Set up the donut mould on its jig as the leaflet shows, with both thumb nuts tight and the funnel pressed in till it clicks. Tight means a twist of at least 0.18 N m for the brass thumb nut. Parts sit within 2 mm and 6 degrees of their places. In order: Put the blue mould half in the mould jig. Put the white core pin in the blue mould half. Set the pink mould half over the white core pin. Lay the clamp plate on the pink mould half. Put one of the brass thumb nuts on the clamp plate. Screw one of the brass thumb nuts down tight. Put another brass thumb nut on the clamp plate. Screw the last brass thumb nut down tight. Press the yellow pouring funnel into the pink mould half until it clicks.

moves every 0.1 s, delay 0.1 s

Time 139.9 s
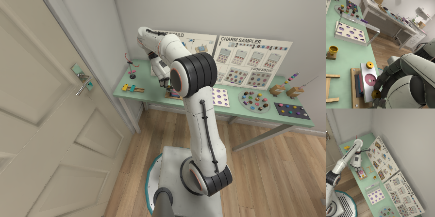C556 R508625381505600495567493426012t520550675i534588677m509578676r486561579l469560572e520545312

R504499500t503516495i498493498m500496498
R505499501t499500500i499500500m500499500
R505499501500501500500t500499500i500501500m500501500
Rt500499500i500502500m500501500
Rt501500500i501502500m500502500
Rt501499499i500503500m500503500
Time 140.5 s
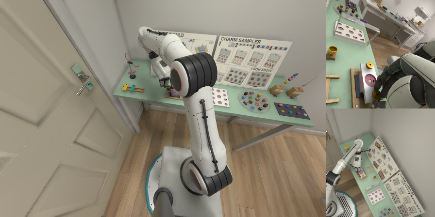C556 R509625382504600495567493426017t519546676i534590677m508579676r486561579l469560572e521545313

Rt501494500i500506501m501513501r500498505l501497503
Rt502492501m501517502l500498504
Rt502493501i500502501m501514502r500498510l501497508
R501499499t501498501i500499500m500504501l501499505
Ri500498500m500498500r500500505
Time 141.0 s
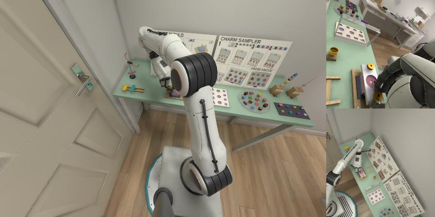C556 R509625382505600495567493426037t521538676i534595678m509597678r486558589l469556580e521545313

Ri500498500r500500503l500500502
Rr500500503l500500502
Rl500500502
Rr500499502l501500502
hold
Rl501499502
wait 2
R500500499
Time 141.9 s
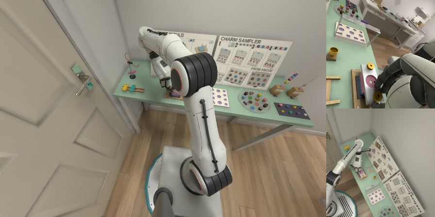C556 R509625382505600495567493426034t521539677i534594678m509594677r486557594l470555585e521545313

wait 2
R500499499
R500498499500498501500
R500498499500487500500
R501499499500475500500
R500499498500471500500
R500498498501470500500
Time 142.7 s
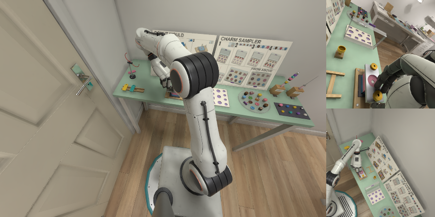C556 R509625382505600496583493445033t521539677i534593678m509594677r486557594l470555585e520541306

R499498499501469500500
R500498499501469500500i500499500
R499498499501470500500i500496499
R499498500501470500500i500493499
R499498503502468500500i501491498
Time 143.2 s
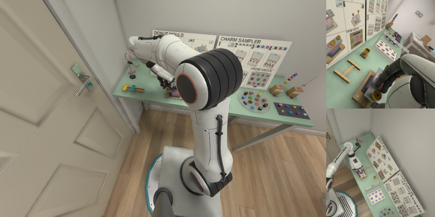C556 R509625381506600499600494498037t521539677i532601679m509594677r486557594l470555585e524532291

R498498505502469500500i501489498
R496498507502480500500i503487497
Ri505485497
R495498510503494501500i505484497
R495498510i505482496
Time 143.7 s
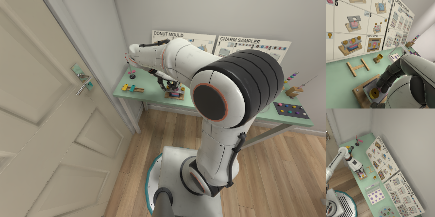C556 R510625380508600500596493527037t521539677i528601679m509594677r486557594l470555585e527529284

Rt500502499i506489497
R495498509t500506499i505492498m500498500r500501498l500501498
R499497506t501511498i504491498m500496499r500500496l501500496
R504496501t501515496i504488497m499493498r500500496l501501496
R507495497t501515496i503487497m499493498r500500496l501501496
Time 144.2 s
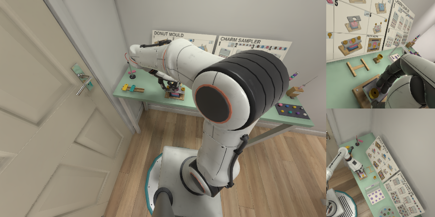C556 R511625379507600500596494528029t523545676i530601679m509590676r486557590l470556581e529528282

R508494496t500511497i502489498m500497499r500500496l501501496
R507493496t499509498i501494499m500501501r500500496
R504493499t499490502i501503502m501507503r500500503l500499503
R497496505t499484503r500499505
R493498508t499489502i501502501
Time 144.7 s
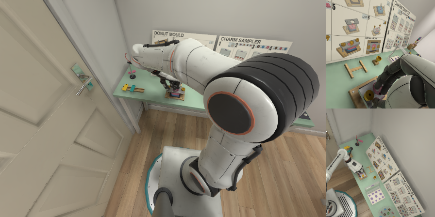C556 R512622378506600503595493532030t522542676i533593678m509592678r487556590l470556581e531527279

R495499505r499500503l500500503
hold
Rr500501502l500500502
R501499500r500501501
R498500503
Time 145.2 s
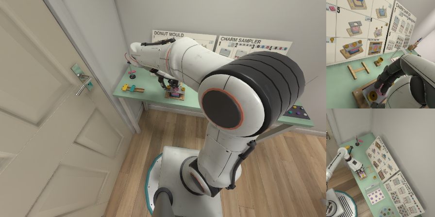C556 R511622380506600502595493532033t521539677i534594678m509593678r486557594l470556584e530527280

R496501506
R496503505
R498504503
R500504501
hold
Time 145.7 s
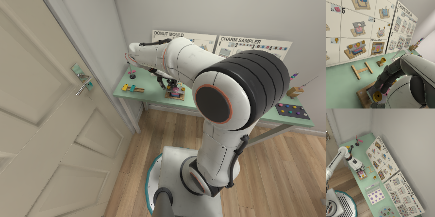C556 R509624382506600502595493532033t521539677i534594678m509593678r486557594l470556584e528528283

R501501499
hold
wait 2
Rt500506500i500494500m500494500
hold
Rt500505500i500494500m500494500
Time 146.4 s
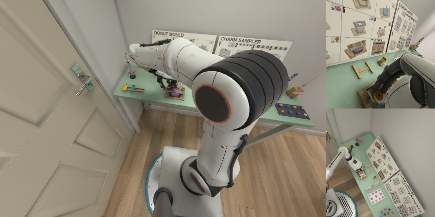C556 R509624382506600502595493532027t521542677i534590678m509590679r486557594l470556584e528528283

Rt500505500i500494500m500499499
Rt500504500i500494500
Rt500505500i500493500
Rt501506498i499496498m499494498r500500499
Rt502519494i498490496m499487496r500500496l500501497
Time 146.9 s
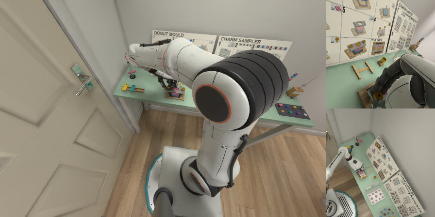C556 R509624382506600503595493532018t521547677i535583679m509589678r486557594l470556584e528528283

Rt503530488i497485493m499483493l501501496
Rr500500496
Ri496485495m499483493r500500496l501501497
R501498499t502529489i496485495r500500496l501501497
R501498499500504500500r500501496l500501497
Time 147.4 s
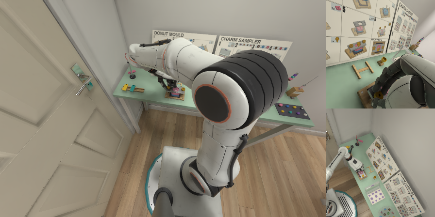C556 R509624382506600502595493532014t522550676i534582678m508587678r486557588l470557579e528528283

R501498499500511500500t503532487i497483493m500482492r500501496l500501497
R501499500500518500500t503533487m500481492r500501496l500501497
R501499500500523500500r500501496l500501497
R502498500500526501500l500501497
R502499500500528501500t507530488i496487495m498481491r499502498
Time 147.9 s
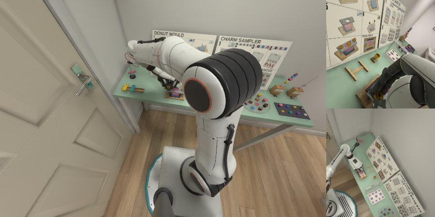C556 R509624383507600501600493502013t518550676i535580677m510588679r486558582l469559574e523533293

R502499499499528500500t510532487m498480491r499502498
R502499498499527500500t513533487i496488495m498479490
R501499498500525501500t515534487m498478490r500502499
R501499497500521501500t517534487
R500499496499515501500t511533486i498491496m498476489
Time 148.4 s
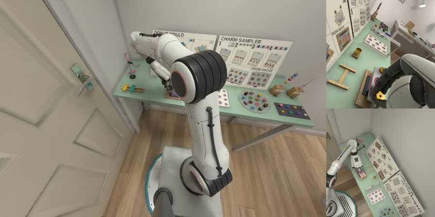C556 R510624383506600498589493456012t518550676i533576676m509590679r486561579l469559572e520541306

Rt504531487i498492497m499475489
Rt494519492i498491497
Rt494522490i498490496m498480491
Rt495524490i498489496m497479491
Rt495520492i498492497m498481492r499500501l500500501
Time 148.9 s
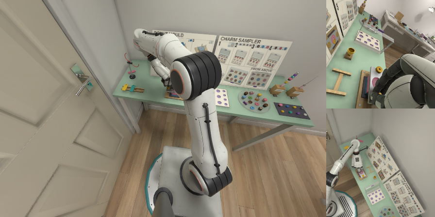C556 R510624384506600497585493448001t531559673i533575676m509588679r486561579l469559572e520542307

Rt492505497i500502499m500491495r500499502l501499502
Rt491486502i501512501m500502498r500498507l501498506
Rt490480503i502518502m500505498r500497508l501498506
R497500495t489479503i501517502m500505499
Rt494487502i500508501r500500503l500499502
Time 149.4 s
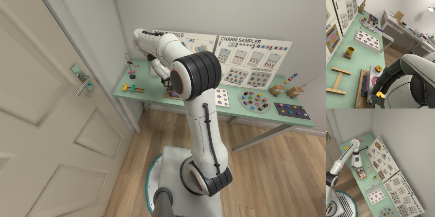C556 R509624383506600496585493447026t523544676i534590677m509592677r486558587l469557579e520542307

Rt499497501i500501501m500501501r500500503l500500502
Rt501502500i500499500r500500503l500500502
Rr500500503l500500502
Rr500500503l500500502
Rr500499502l501500502
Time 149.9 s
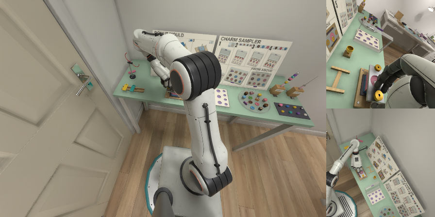C556 R509624383506600496585493448034t521539676i534594678m509594678r486558593l469557583e520542307

R501499499l501499501
Rl501499501
hold
R501498499t500498500i500502500m500502499
R501492499l500500501
R502485500m500501500
R510483504500495500500
R519486508500489501500
